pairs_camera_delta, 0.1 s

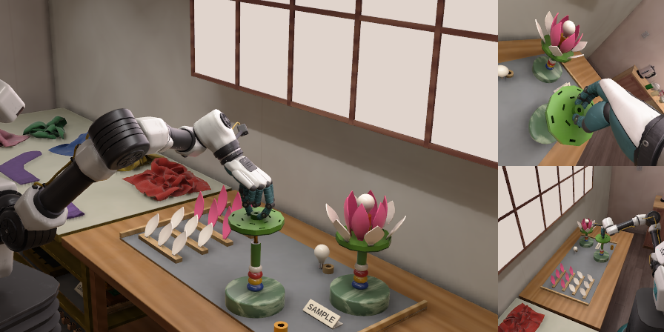R 17 109 1697, 0 95 32, 86 16 -48, 17, tips 15 31 124, 24 63 125, 5 63 125, -10 43 56, -22 42 51. Base. Camera 915, 1 -94 -33

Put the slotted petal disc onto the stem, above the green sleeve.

position x=+0 y=+1 z=+0 rotation rx=-0.3 ry=-0.4 rz=+0.2 grip=-15 thumb thumb_x=+1 thumb_y=+18 thumb_z=-6 index index_x=-1 index_y=-9 index_z=-3 middle middle_x=+0 middle_y=-11 middle_z=-5 ring ring_x=+0 ring_y=+0 ring_z=+0 little little_x=+1 little_y=-1 little_z=+1 | base forward=+0 left=+0 turn_left=+0.0
